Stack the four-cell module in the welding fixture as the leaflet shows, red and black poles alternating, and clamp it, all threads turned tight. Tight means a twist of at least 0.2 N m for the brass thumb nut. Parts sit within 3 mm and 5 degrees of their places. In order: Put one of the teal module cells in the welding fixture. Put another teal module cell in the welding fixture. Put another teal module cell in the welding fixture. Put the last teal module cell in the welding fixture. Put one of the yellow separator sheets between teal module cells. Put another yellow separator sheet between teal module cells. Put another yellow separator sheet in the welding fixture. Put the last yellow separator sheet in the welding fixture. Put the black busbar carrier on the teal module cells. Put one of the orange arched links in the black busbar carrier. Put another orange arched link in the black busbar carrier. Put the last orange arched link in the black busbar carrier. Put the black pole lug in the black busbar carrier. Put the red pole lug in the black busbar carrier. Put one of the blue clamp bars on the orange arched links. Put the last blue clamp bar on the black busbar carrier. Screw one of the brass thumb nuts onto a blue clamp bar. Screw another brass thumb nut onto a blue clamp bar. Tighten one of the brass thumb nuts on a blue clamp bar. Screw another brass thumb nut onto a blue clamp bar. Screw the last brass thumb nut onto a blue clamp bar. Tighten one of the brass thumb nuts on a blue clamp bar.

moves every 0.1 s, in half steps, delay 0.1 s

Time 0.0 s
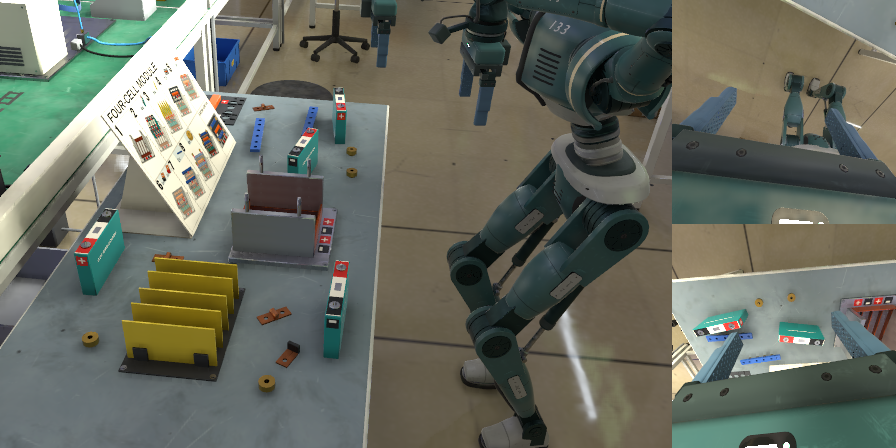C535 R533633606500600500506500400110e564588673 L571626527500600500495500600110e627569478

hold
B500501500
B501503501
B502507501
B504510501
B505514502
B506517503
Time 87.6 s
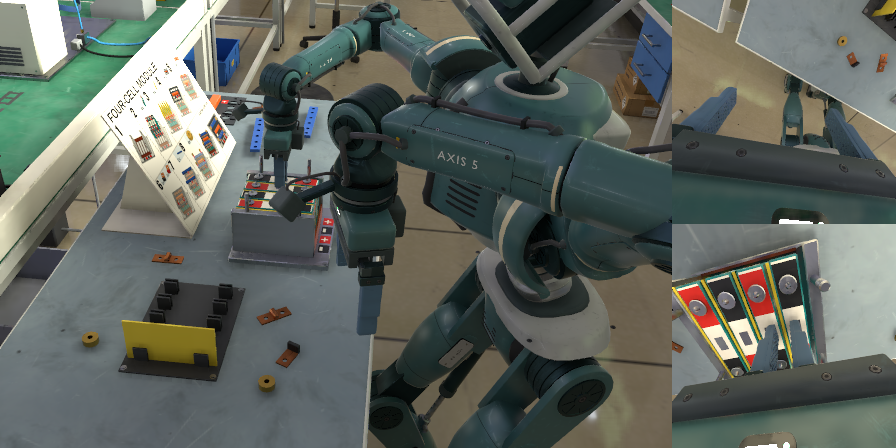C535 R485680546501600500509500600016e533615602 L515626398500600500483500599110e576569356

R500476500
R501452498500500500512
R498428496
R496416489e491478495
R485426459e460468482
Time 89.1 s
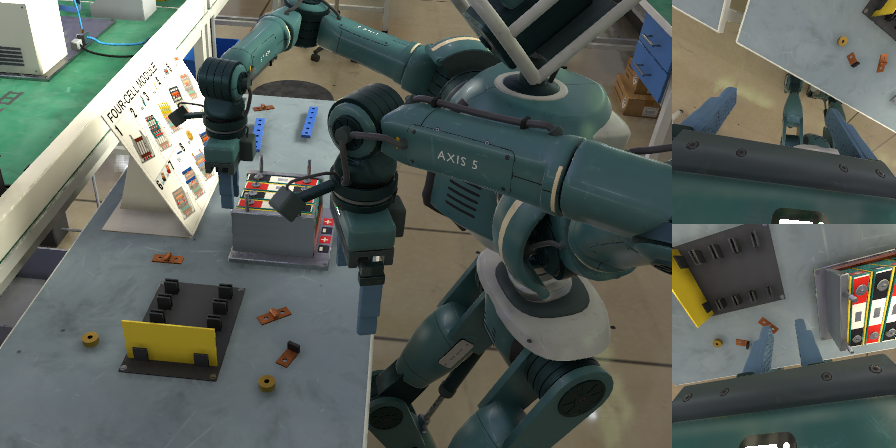C535 R466658494501600501509499600028e494600563 L515626398500600499483501599110e576569356

R456500385
R455502382
R455506382
R456514385
R459528393
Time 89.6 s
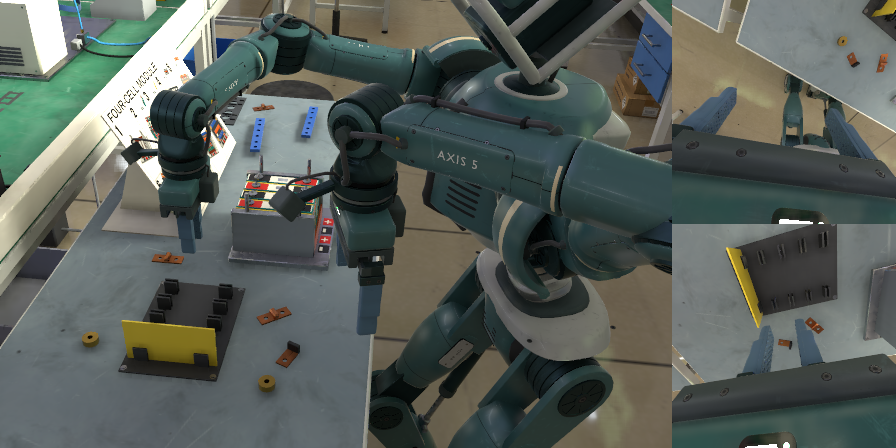C535 R454659460501600501509499600028e486601531 L515626398500600499483501599110e576569356

R469550422
R479570454
R488576483499500502500
R495570496
R497554500
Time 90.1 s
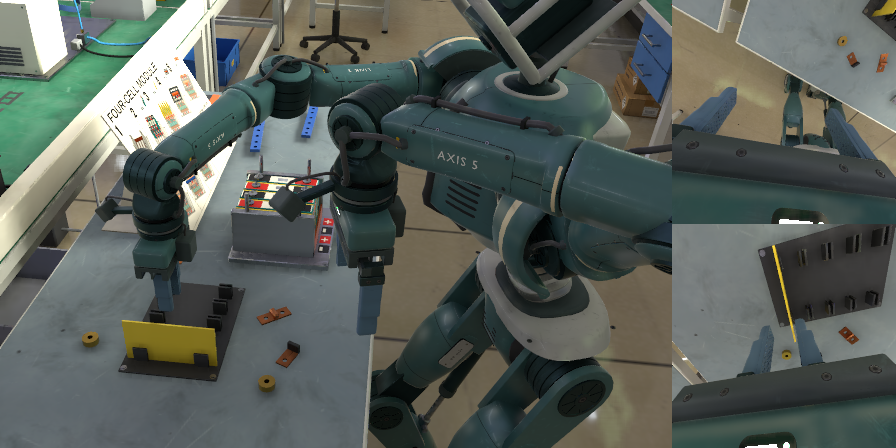C535 R448673445500600501509499600028e488610508 L515626398500600499483501599110e576569356

R499538502
R499520502500500500500
hold
hold
hold
R500488500
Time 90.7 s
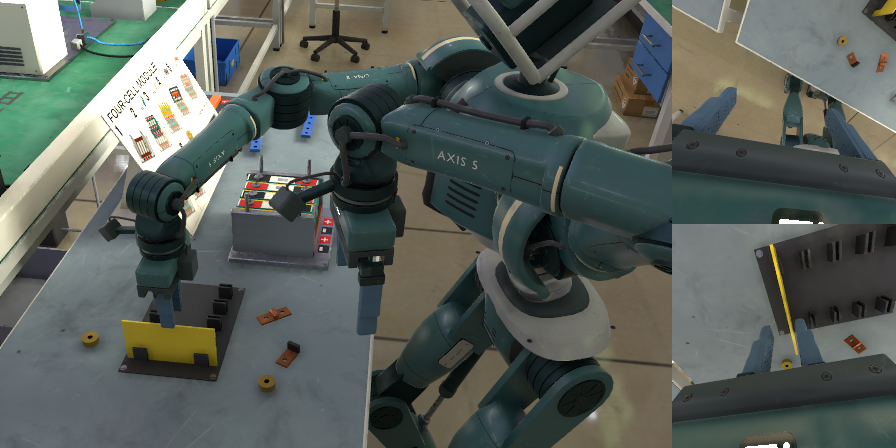C535 R448680445500600500509500600028e487615508 L515626398500600500483500599110e576569356

R500474500
R500464500
R500464500
R500476500
R500492500498500499500
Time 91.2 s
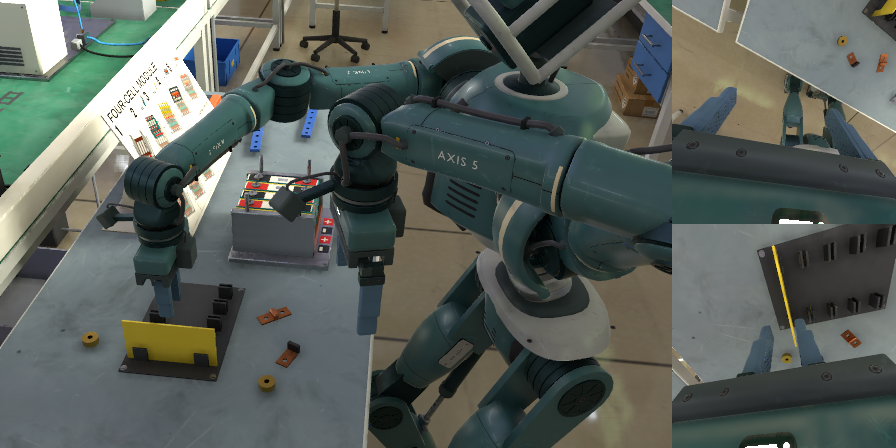C535 R448674445500600500509500600028e487612508 L515626398500600500483500599110e576569356

hold
hold
B500500501
R500500500 B500500511
B500500527
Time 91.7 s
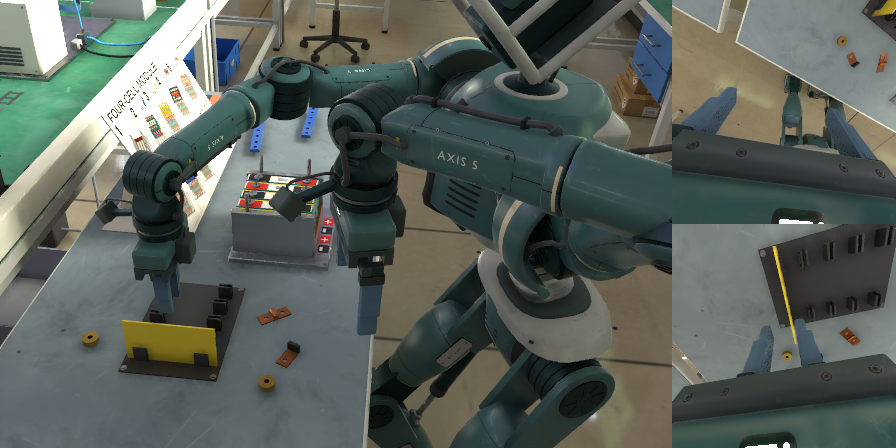C535 R448673445501600500509500600028e487611508 L515626398500600500483500599110e576569356

B500500545
B500500557
B501500562
B501500560
B500500549
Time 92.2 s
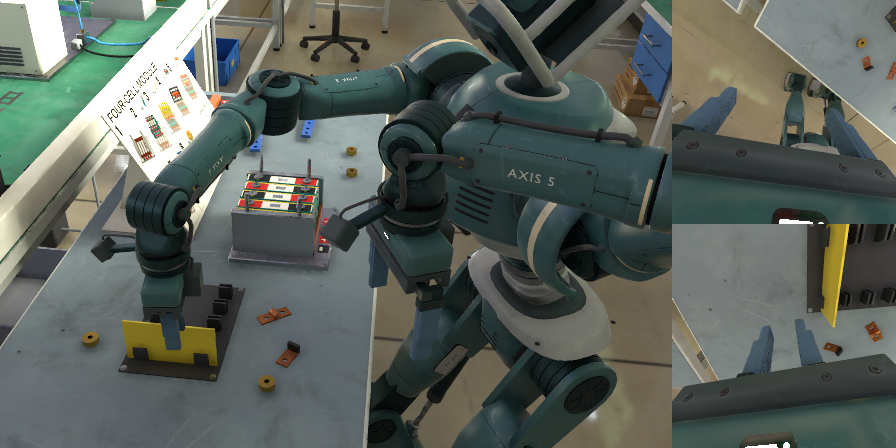C535 R455673423501600500493500600028e483611492 L528626388500600500467500594110e596569356

B500500532
B500500513
hold
hold
hold
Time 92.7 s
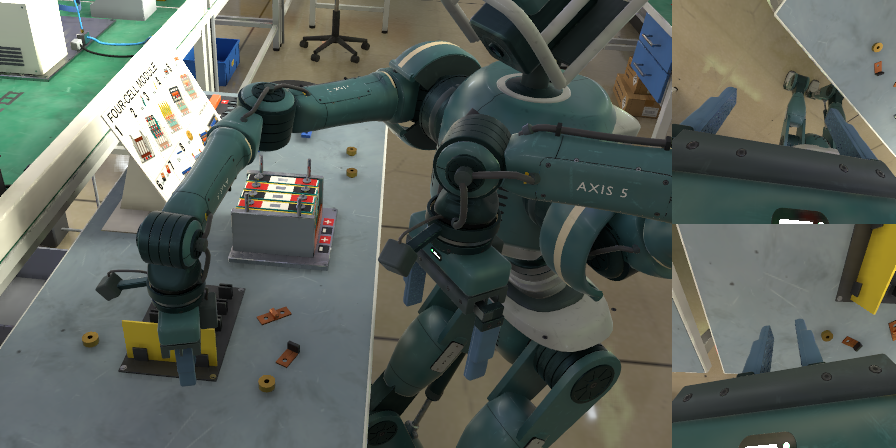C535 R461673410501600500482500598028e482611482 L538626382500600500458500591110e608569358

hold
hold
R497500503
R486500520500504500500
R472500539500508500500
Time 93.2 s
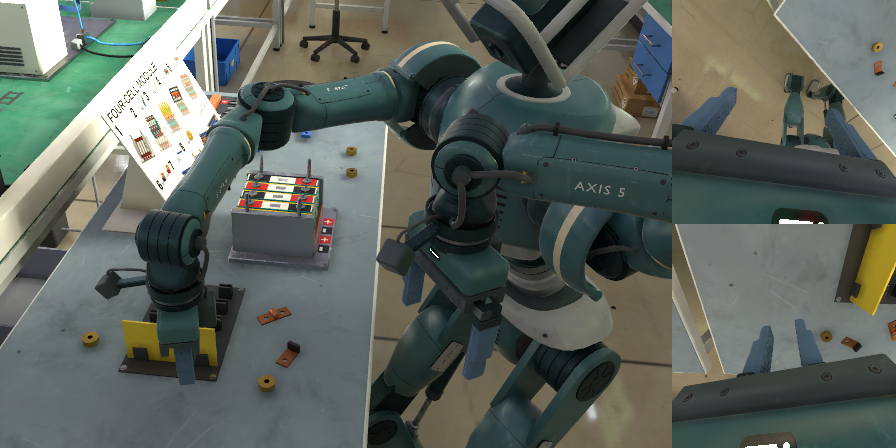C535 R460673411501600500483500599028e482611482 L537626382500600500458500591110e608569358

R452500567500512500500
R438498586500516500500
R431498599502518501500
R431500601502518501500
R433504595500518500500
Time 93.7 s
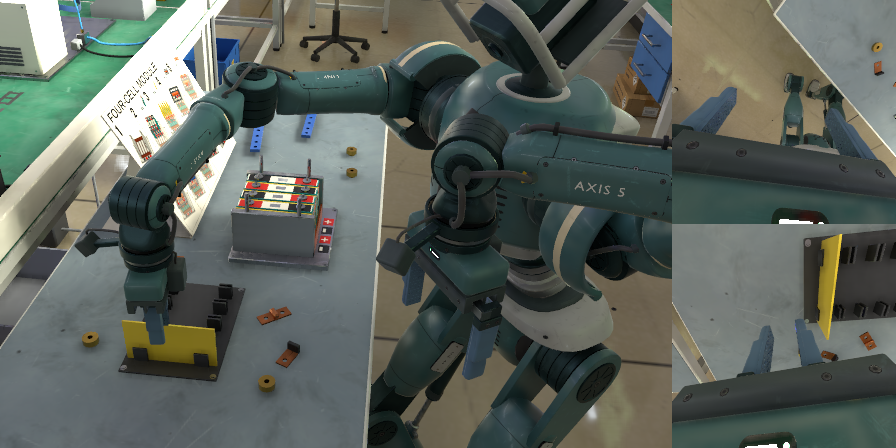C535 R446672431500600500496500600028e475610498 L537626382500600500458500591110e608569358

R440508588500516500500
R452520570500514500500
R465530551502510501500
R480532527
R491528511500502500500
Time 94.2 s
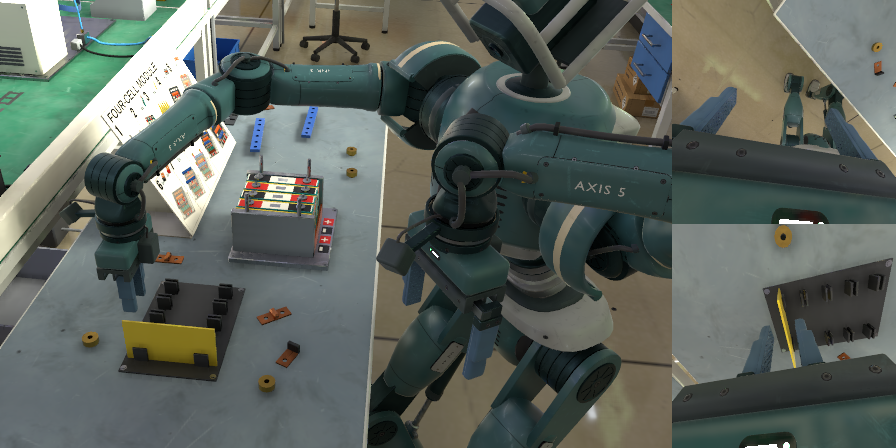C535 R433677450500600500508500600028e471612513 L537626382500600500458500591110e608569358

R499518502
hold
R500500500
hold
R503498500
R515490497
R530480492
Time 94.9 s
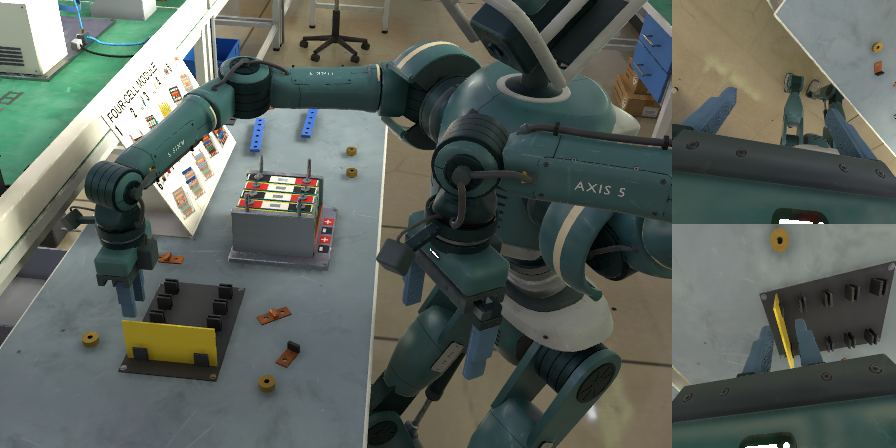C535 R433680450500600500509500600028e471614514 L537626382500600499458500591110e608569358

R546472486
R553472484
R543494486
R528516492
R514528496
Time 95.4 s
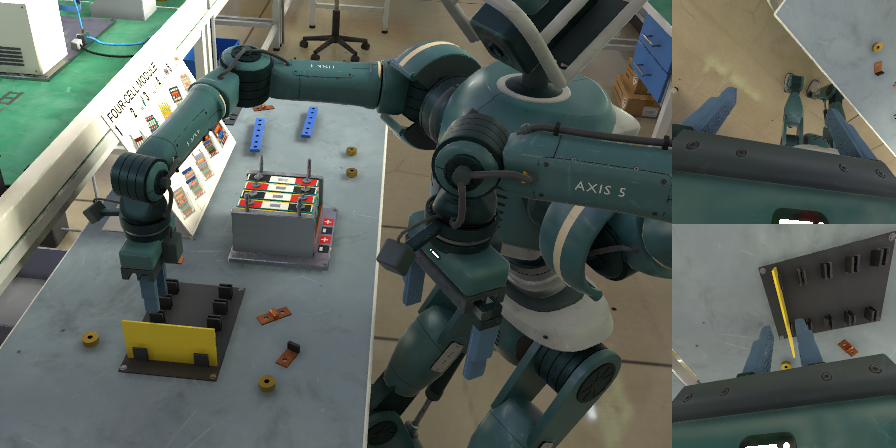C535 R443675447499600500509500600028e471610516 L537626382500600500458500591110e608569358

R504526498
hold
R500506500
hold
hold
R502518501
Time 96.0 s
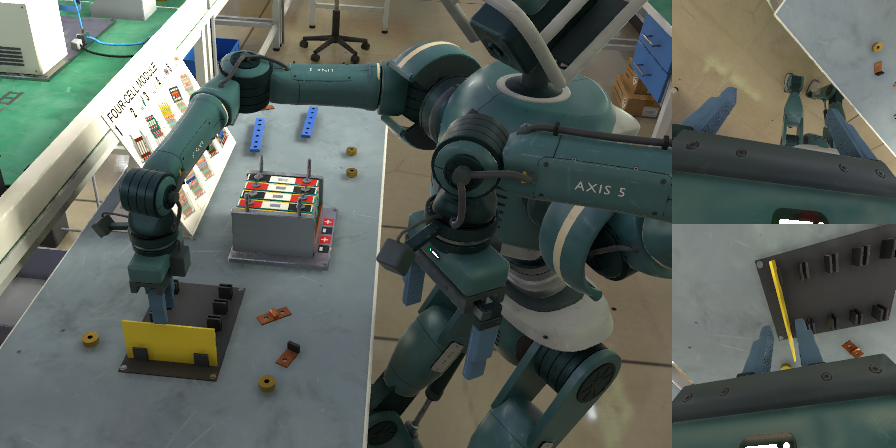C535 R445680447500600500509500600028e471612516 L537626382500600499458500591110e608569358

R503534503
R503538503503500500500
R502526501
R501514498
hold
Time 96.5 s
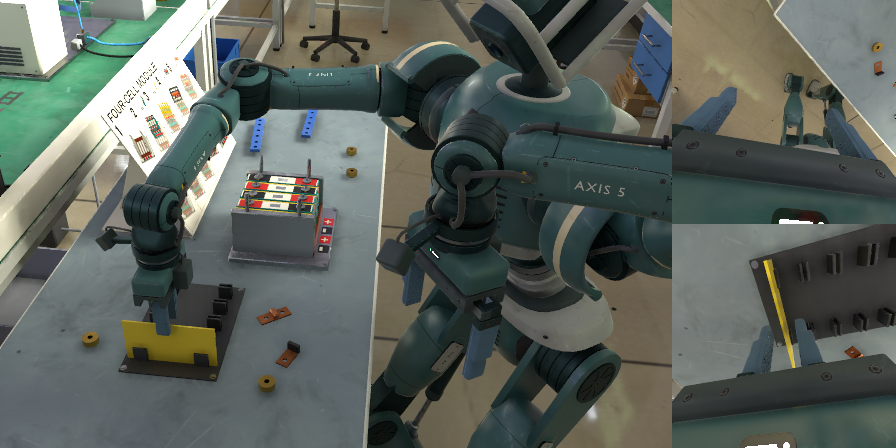C535 R446687447500600501509499600028e471616515 L537626382500600499458500591110e608569358

R500500500
R500500500499500502472
hold
R500500500500500500500
hold
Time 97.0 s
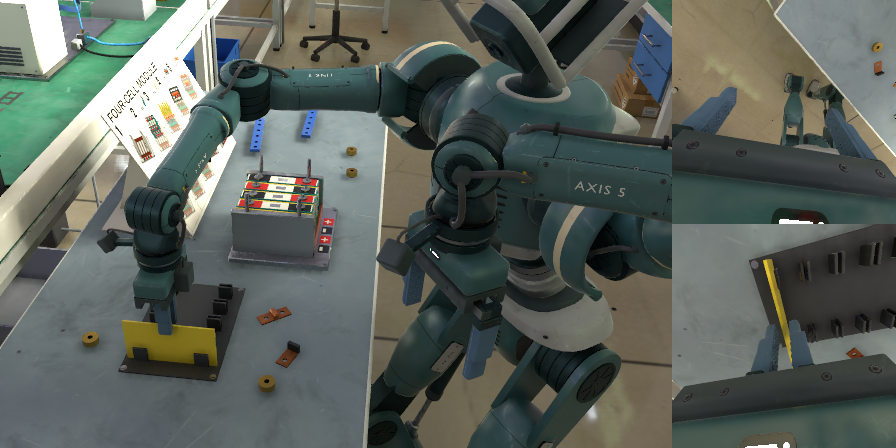C535 R446687447499600500509500600010e471616516 L537626382500600499458500591110e608569358

R500500500
hold
R500496500
R500478500
R500454500
R500426500e502458507
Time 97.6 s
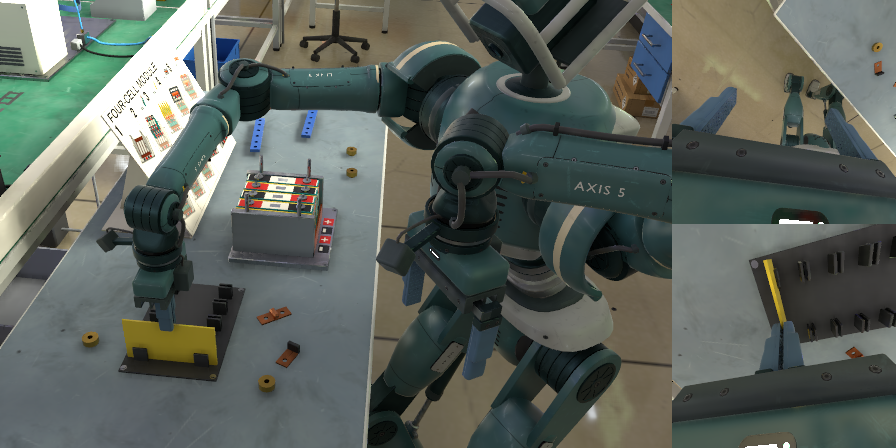C535 R446686447500600501509499600002e471615516 L537626382500600500458500591110e608569358

R502404501
R502388501
R500386500
R500386500
R501392498
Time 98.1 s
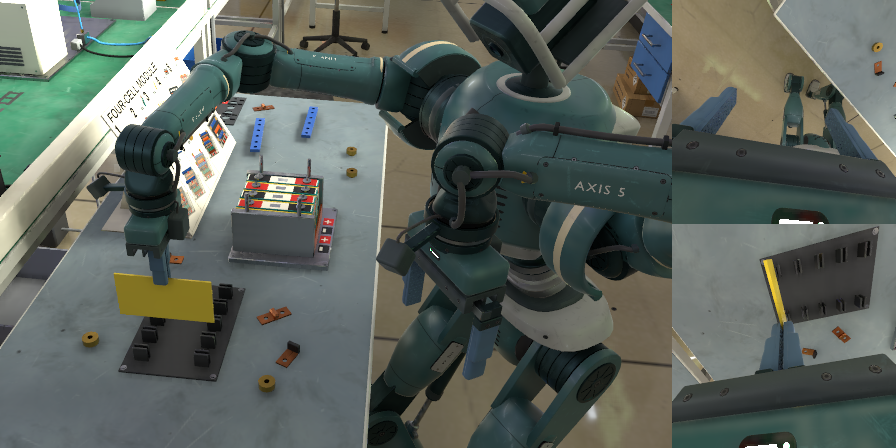C535 R445661447499600500509500600002e472603517 L537626382500600499458500591110e608569358

R500408500
R500430500
R500464500
R500488500
hold
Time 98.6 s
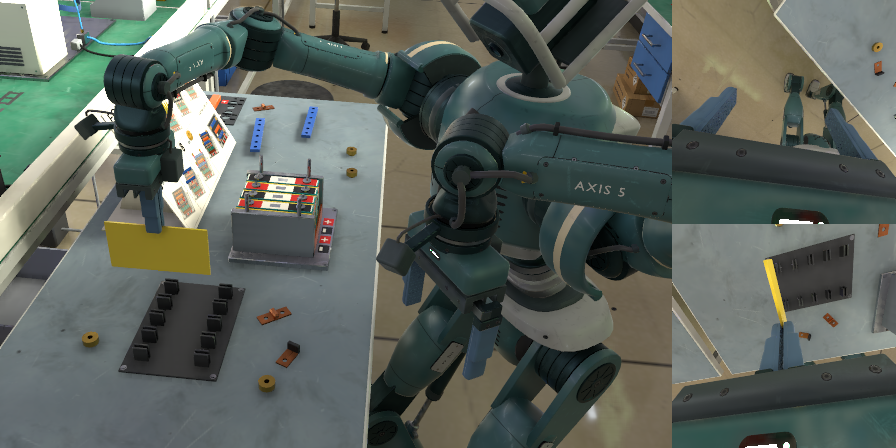C535 R446640447500600501509500600002e474594516 L537626382500600499458500591110e608569358

R500500500
hold
B499498500
B497495500
B496492500
B494489500
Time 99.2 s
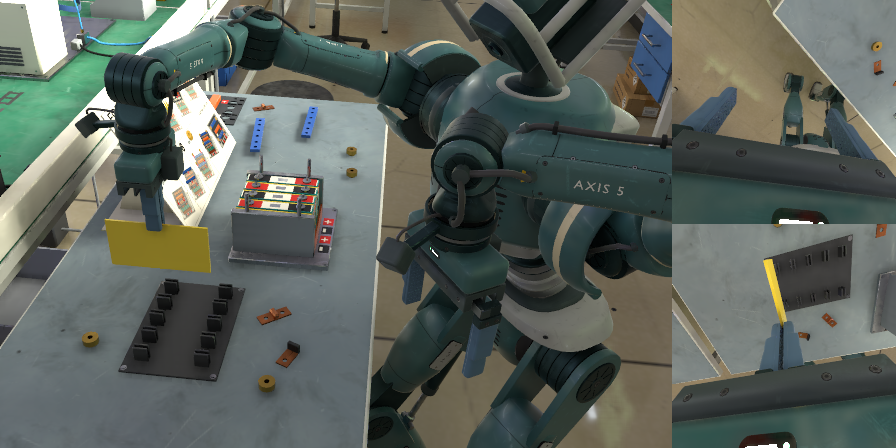C535 R446640449500600501509499600002e474594517 L537626384500600500458500591110e608569359

B492485500
B490482500
B489479500
B487476500
B485473500
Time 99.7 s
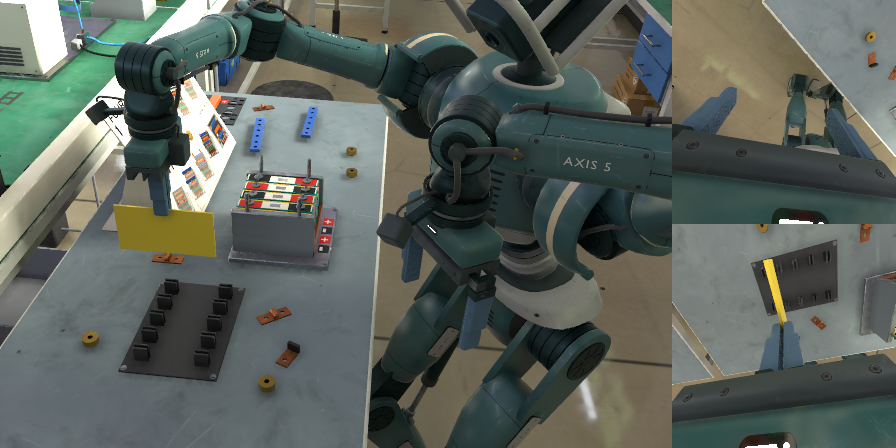C535 R446640459500600501509499600002e475594526 L538626394500600500458500591110e608569368

B484471500
B483469501
B482467501
B481464500
B480463500
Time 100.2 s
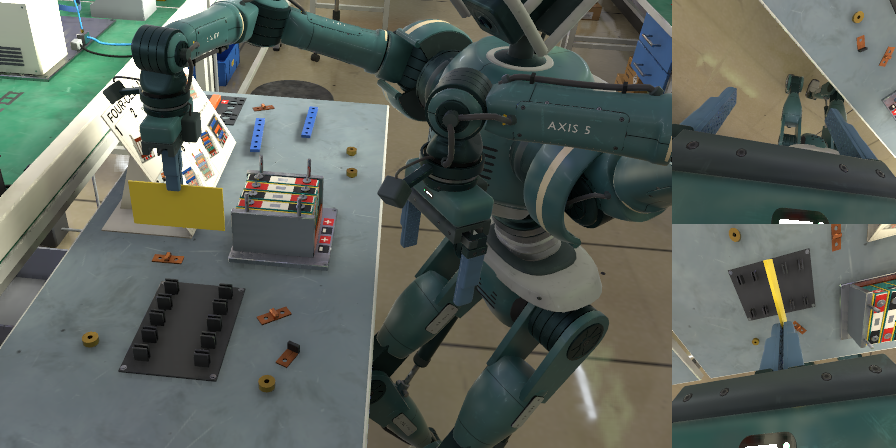C535 R447640477500600501509499600002e476594543 L539626412500600500458500591110e610569386

B480462500
B479461500
B479460500
B478460501
B478460501
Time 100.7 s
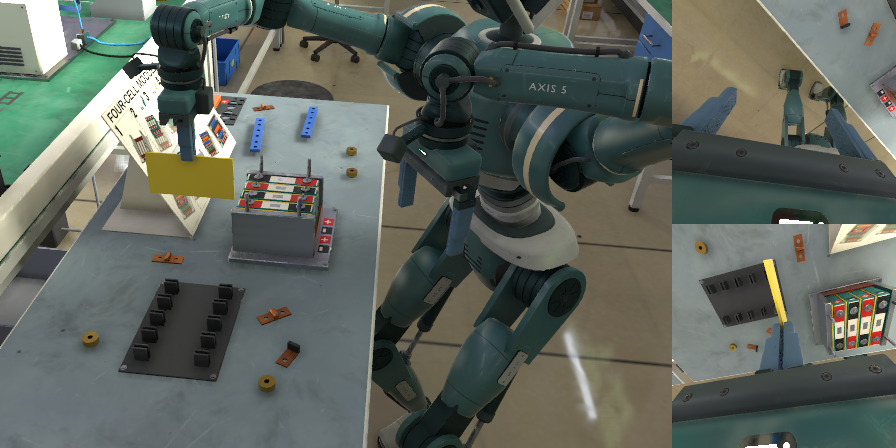C535 R449640501500600501509499600002e477594567 L540626436500600499458500591110e611569409

B478460501
B479460500
B479461500
B480462500
B480464500
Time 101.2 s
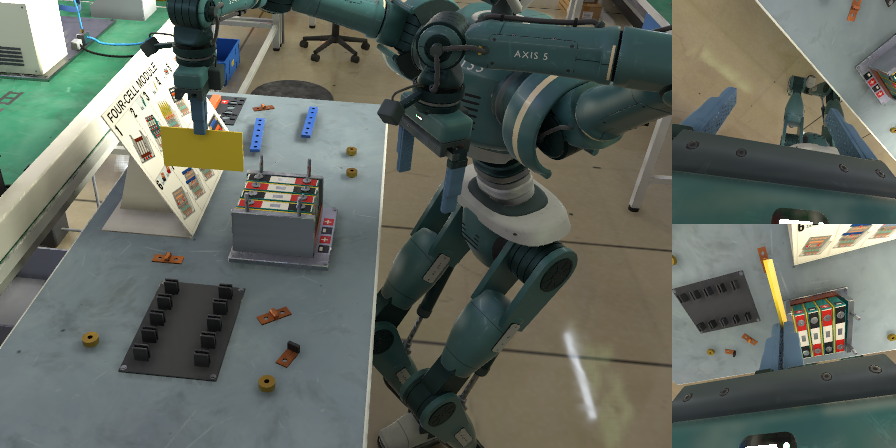C535 R450640524500600500509500600002e478594590 L542626460500600499457501590110e612569433

B481465500
B482467501
B483469501
B484471500
B486473500
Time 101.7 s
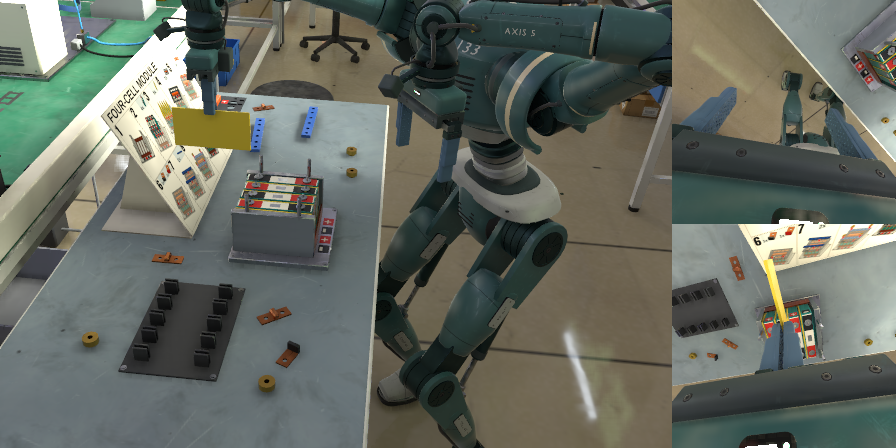C535 R451640544500600501509499600002e479594611 L543626480500600499457500590110e614569454

B488476500
B489479500
B490483500
B492486500
B494489500
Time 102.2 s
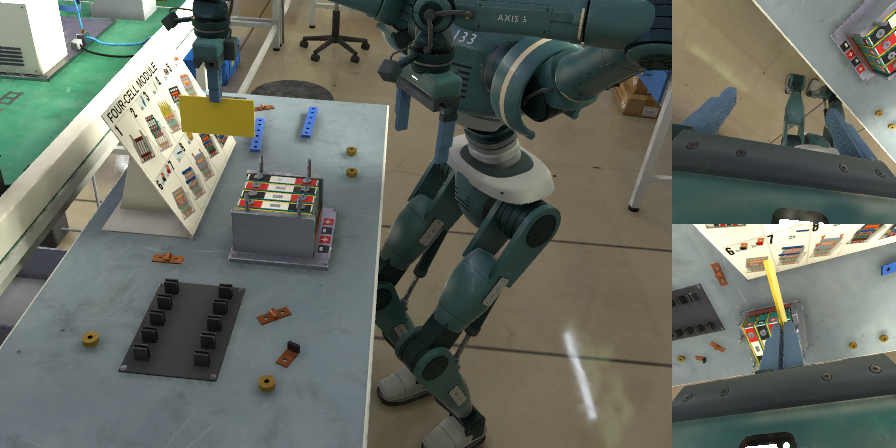C535 R452640556500600500509500600002e480594625 L544626492500600499457501590110e614569467

B496492500
B498496500
hold
hold
hold
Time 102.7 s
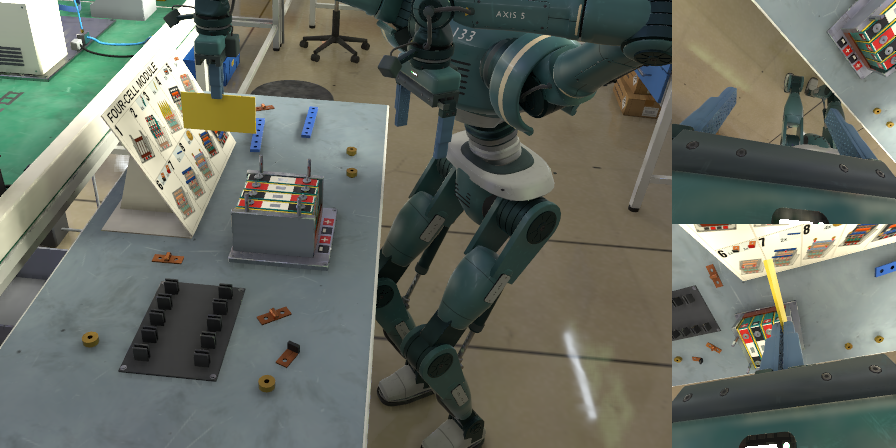C535 R452640560500600501509499600002e480594629 L544626496500600499457500590110e614569471

hold
R521502497
R546506492
R574510486
R592512483501500498500
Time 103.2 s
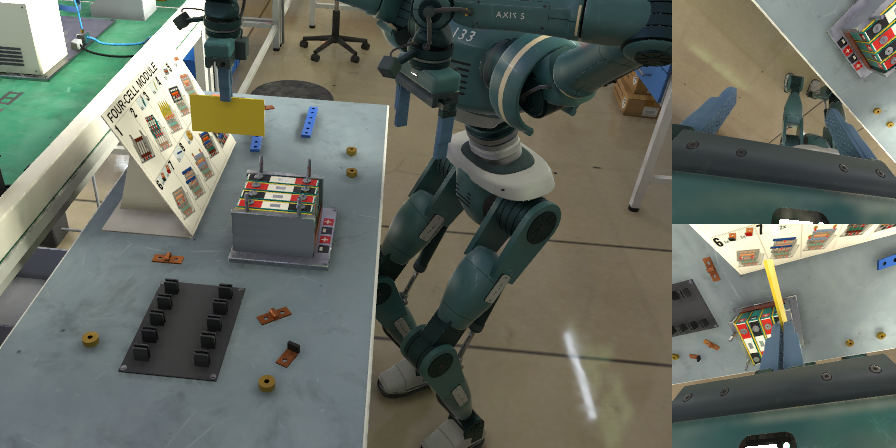C535 R458641559499600501509500600002e480594629 L544626496500600500457500590110e614569471

R598514483
R592518483501502498500
R574526486
R556530489
R532530493
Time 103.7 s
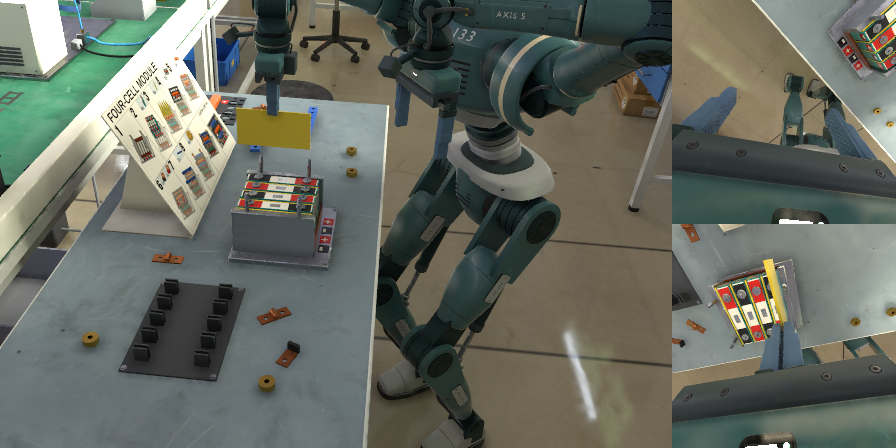C535 R481646555500600501510499600002e480593629 L544626496500600500457500590110e614569471

R514526496
R503516500
R502506501
hold
hold
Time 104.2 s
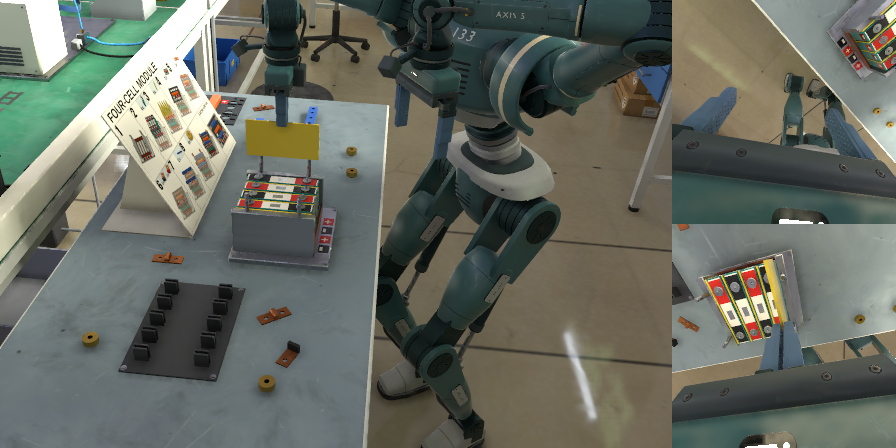C535 R484651554500600501510499600002e480595628 L544626496500600499457500590110e614569471

hold
R502502501
R506504502
R506504502
R503504500
R500506500
R500510500
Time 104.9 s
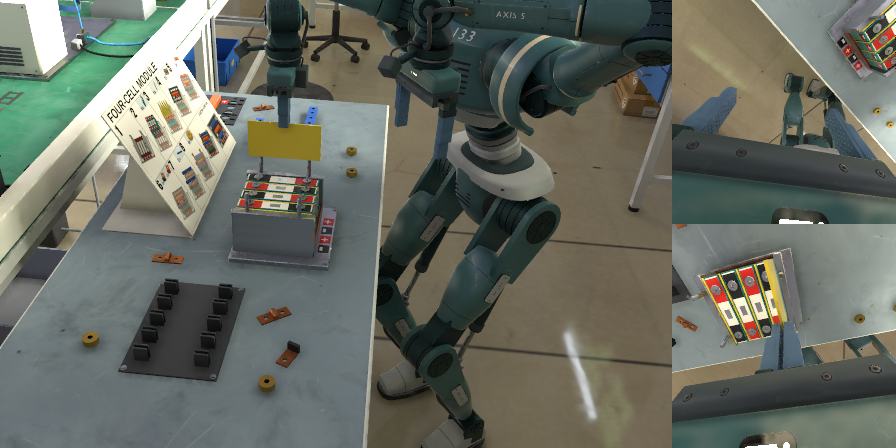C535 R485652555500600501509499600002e480595629 L544626496500600499457500590110e614569471

R500512500
R500512500
R500512500
R500512500
R500512500
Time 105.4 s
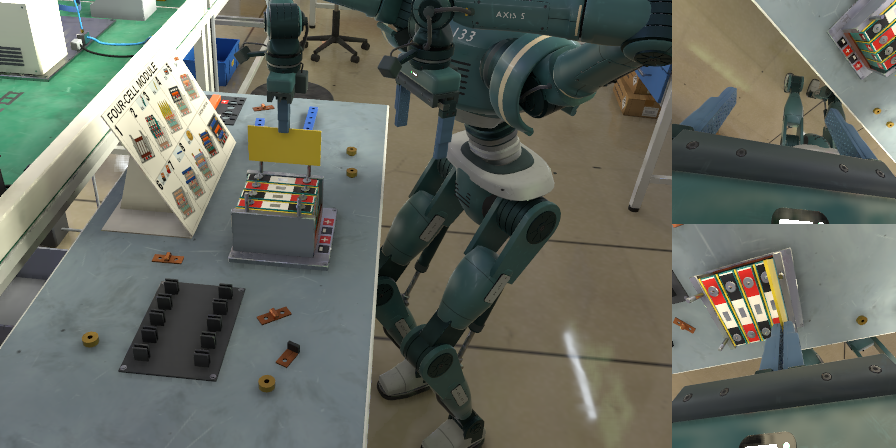C535 R485655555500600501509499600002e479597628 L544626496500600499457500590110e614569471

R500510500
R500510500
R500512500
R500512500
R500512500
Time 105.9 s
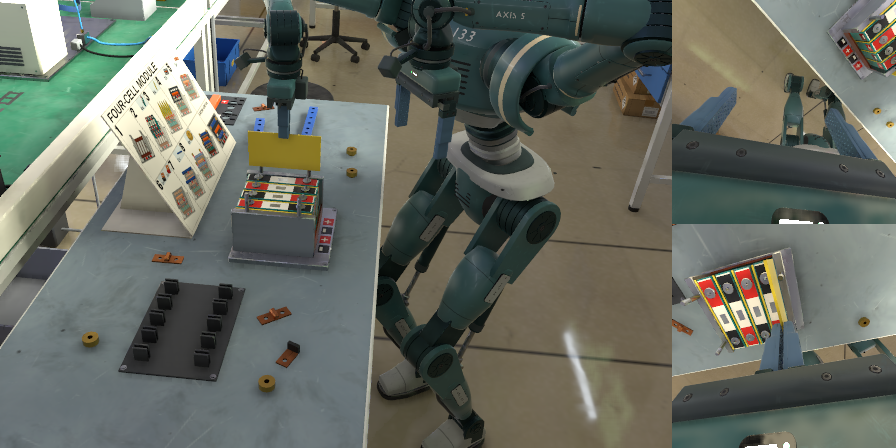C535 R485658555500600502509498600002e479598628 L544626496500600499457500590110e614569471

R500512500
R500512500
R500510500
R501510498
R501510498
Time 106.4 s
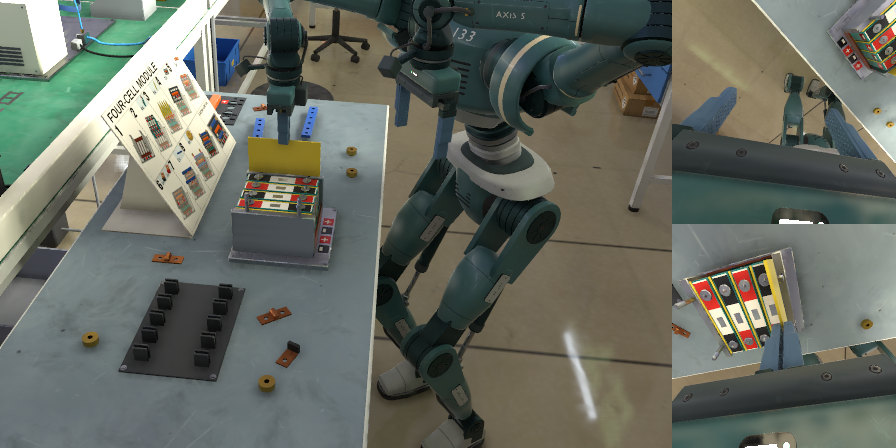C535 R485661555500600502509498600002e479600628 L544626496500600499457500590110e614569471

R500512500
R500512500
R499508502
R500504500
hold
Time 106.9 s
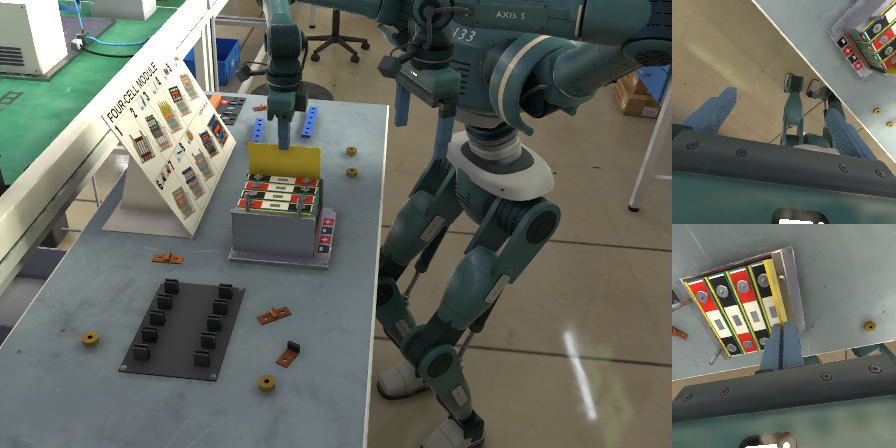C535 R485664555500600501509499600002e478601628 L544626496500600499457500590110e614569471

R500500500
hold
R500508500499500502500
R500522500
R500538500
R498548499
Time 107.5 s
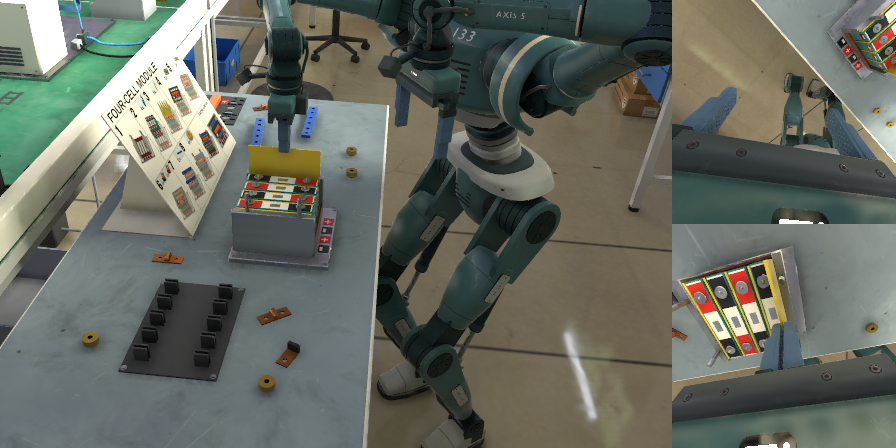C535 R485665555500600501509499600002e478602628 L544626496500600499457500590110e614569471

R500550500
R500546500e498516496
R500536500
R500526500
R500514500
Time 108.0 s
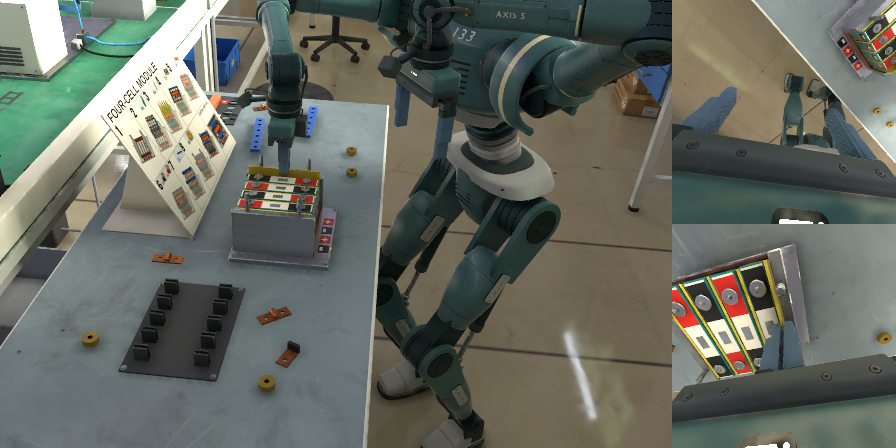C535 R485678555500600501509499600002e478607627 L544626496500600499457500590110e614569471

R500506500500500500514
hold
hold
hold
hold
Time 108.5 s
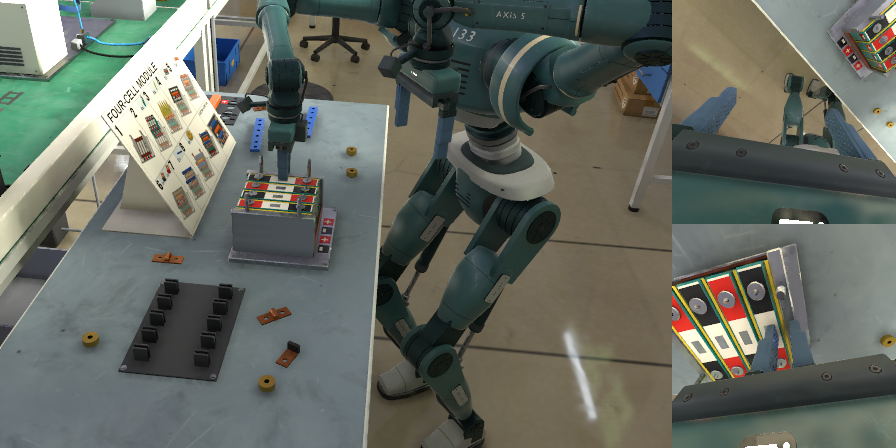C535 R485680555500600501509499600016e477608627 L544626496500600499457500590110e614569471

R500482500
R500456500500500500528
R499428504
R497412510500498500500
R483422536500488500500
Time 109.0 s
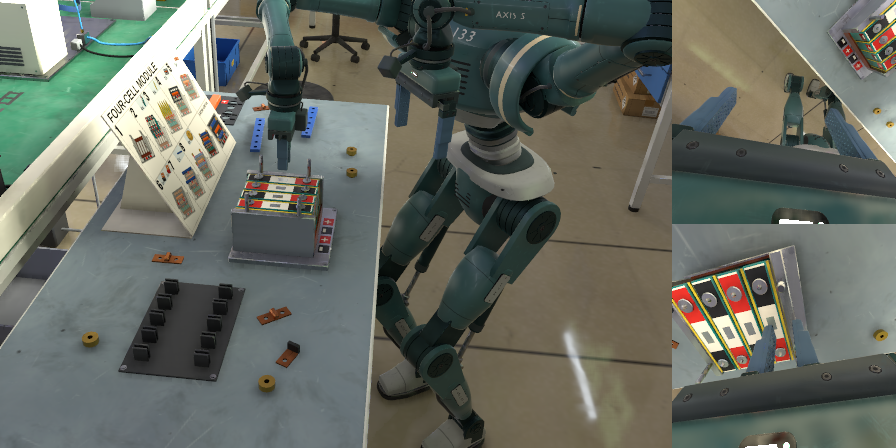C535 R485672555499600501509499600026e478604628 L544626496500600500457500590110e614569471

R468442570500476500500
R456468599500466500500
R449486614500462500500
R446496621500460500500e522508617
R446500621500458500500
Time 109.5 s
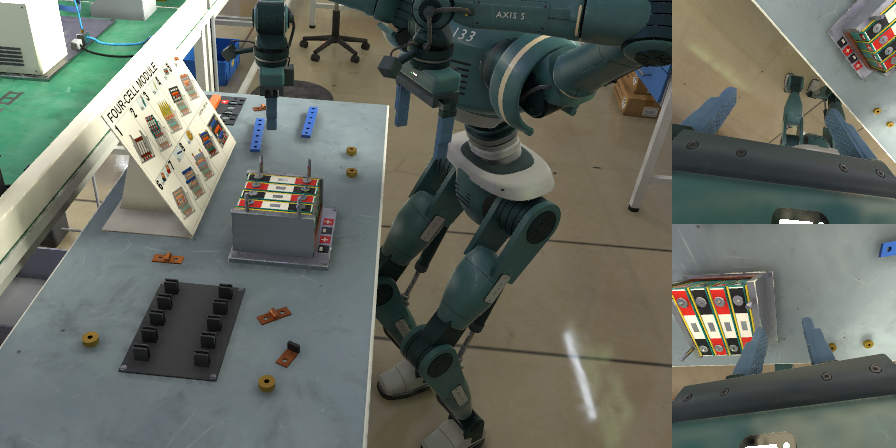C535 R476658574499600500487500599044e479601649 L544626496500600500457500590110e614569471

R446500621502458501500
R446500621502458501500
R446500621500458500500
R447500620501460498500
R446500621503458500500
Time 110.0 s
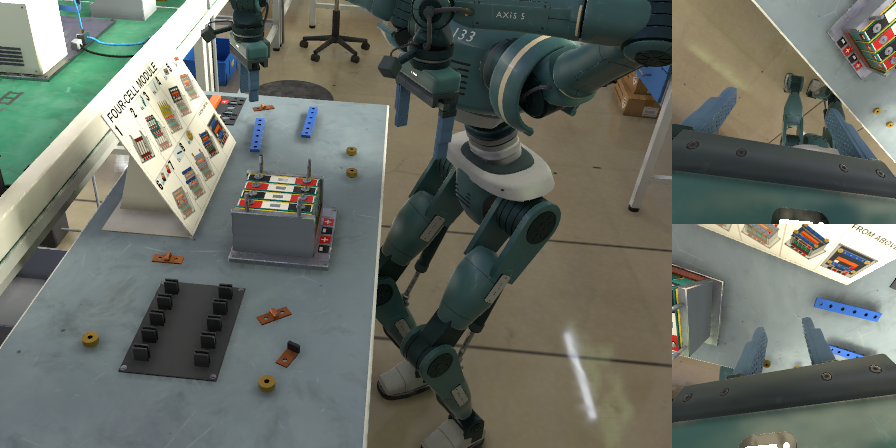C535 R462658606500600499451501587044e489606676 L544626496500600500457500590110e614569471

R446500621502458501500e545514558
R446500621502458501500e541508547
R447500620502458501500
R447500620502458501500
R447500620502458501500
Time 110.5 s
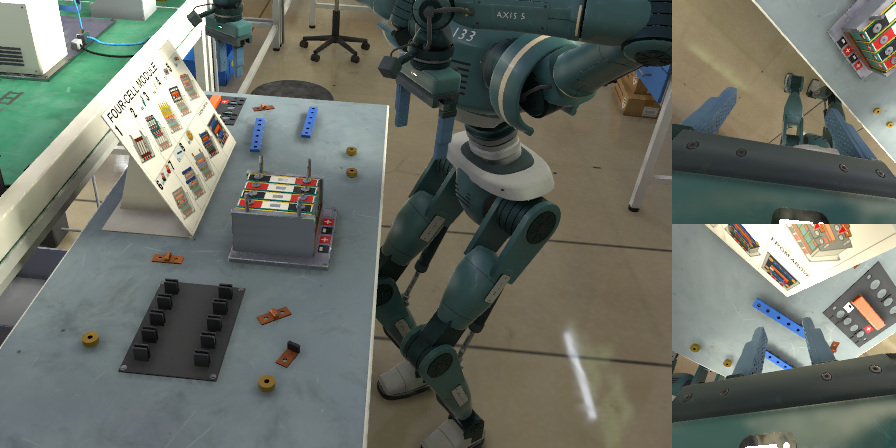C535 R447658637500600499422501563044e500610691 L544626496500600500457500590110e614569471

R447502620502458501500
R447504620500460500500
R448514618500460500500
R448526615502460501500
R454550599502464501500
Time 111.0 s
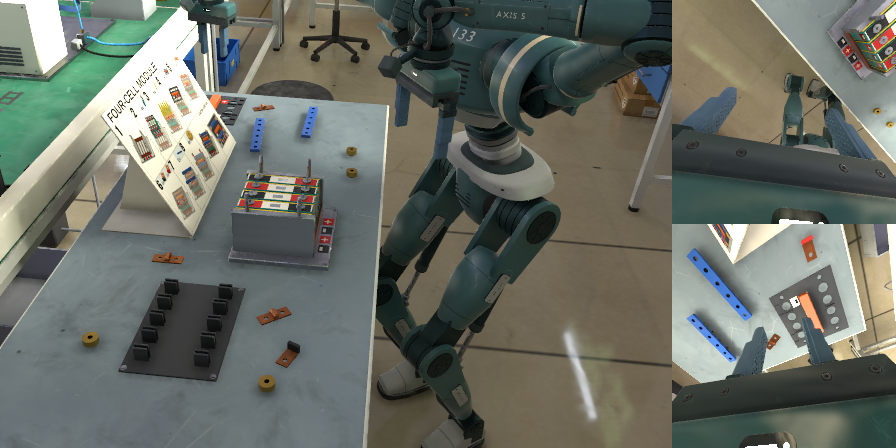C535 R433659669501600498405501531044e504612694 L544626496500600500457500590110e614569471

R460574582502470501500
R473598551502480501500e481516482
R488610521e486518486
R496604502
R497590497
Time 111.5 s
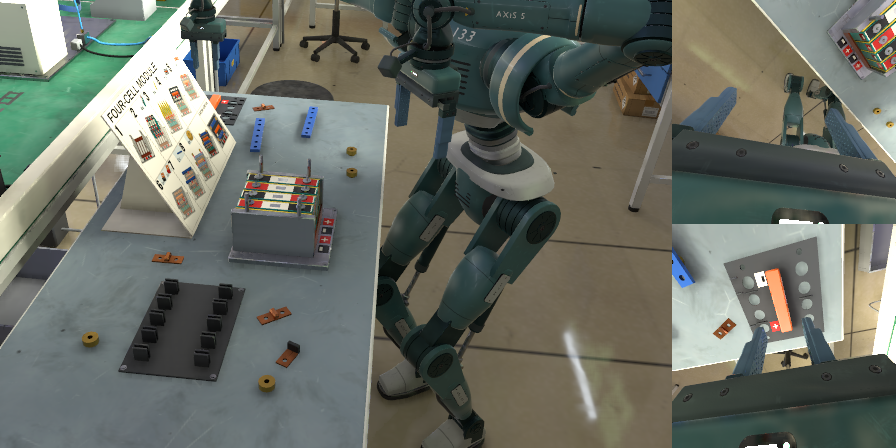C535 R425677687501600499400501509044e499615690 L544626496500600499457500590110e614569471

R497566497
R498546499
R500526497
hold
hold
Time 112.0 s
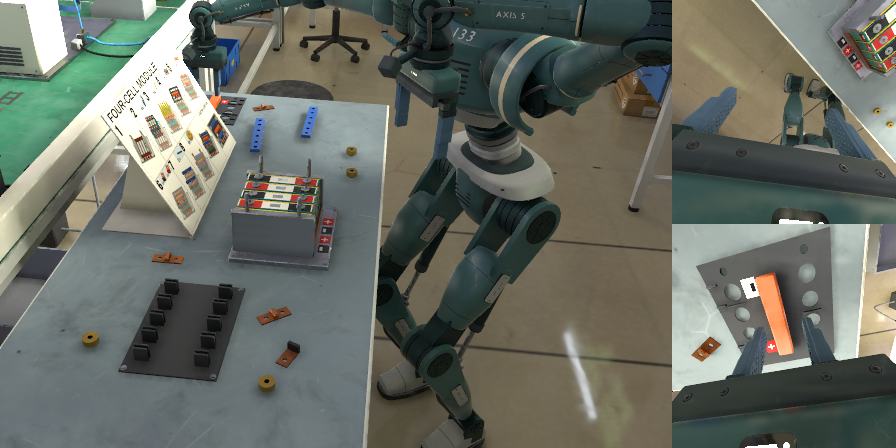C535 R425696687500600499400501509044e497620687 L544626496500600500457500590110e614569471

hold
R507514501502498501500
R513528500
R512534502
R506532499
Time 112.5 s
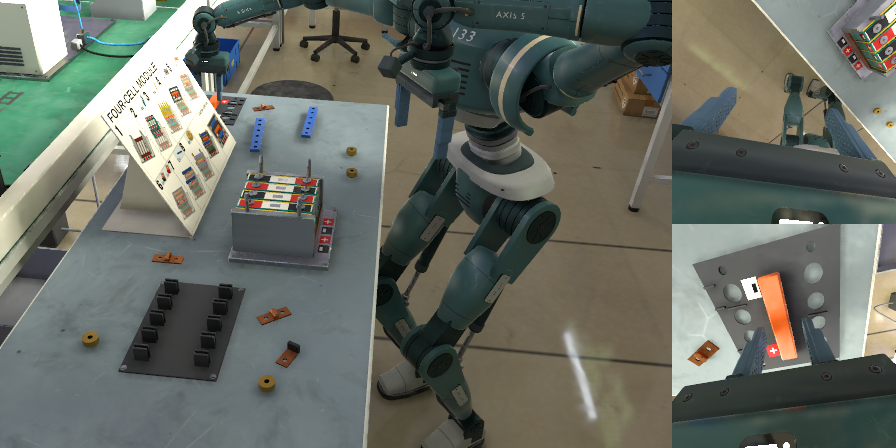C535 R427700687500600500400500508044e498621689 L544626496500600499457500590110e614569471

R503528500
R501520498500500500460
R500510500500500500460
R500504500500500500460
R500500500500500500467
